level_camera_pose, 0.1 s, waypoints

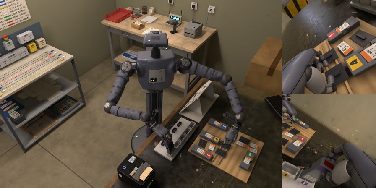R 132 1326 1030, 32 94 -14, 72 -33 -61, 21, tips 15 28 124, 24 64 125, 6 64 125, -10 43 56, -22 42 51. L 578 1457 1088, -4 100 3, 60 0 80, 14, tips 17 -27 107, 17 -68 108, 6 -43 74, -10 -40 66, -21 -39 59. Base. Camera 2362, -3 66 75, 100 4 0
R533832507532594486572467439021t500500500i500500500m500500500r500500500l500500500 L645864522496600503560500580014t500500500i500500500m500500500r500500500l500500500 B500500500

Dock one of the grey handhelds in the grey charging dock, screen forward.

R537832507521597489576477439006t504536483i497482493m500482492r500499500l501498501 L645864522495600502560501580014i500499500 B500500499
